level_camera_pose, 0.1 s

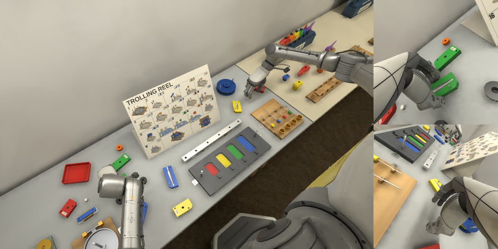R 359 906 858, 1 100 0, -84 1 -54, 50, tips 13 17 134, 26 84 136, 6 84 135, -11 43 72. L -306 926 364, 0 100 0, 61 0 -79, 44, tips 14 -21 134, 26 -80 136, 7 -80 135, -11 -43 71. Base. Camera 952, 0 81 58, 100 1 0
R590726464501600500416501446050t500500500i500500500m500500500r500500500 L423731341500600500561500421044t500500500i500500500m500500500r500500500 B500500500

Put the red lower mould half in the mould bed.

R592726466500600500403500475051m500499500r499500500 L424733341500600500561500421036t501496500i500506500m500505500
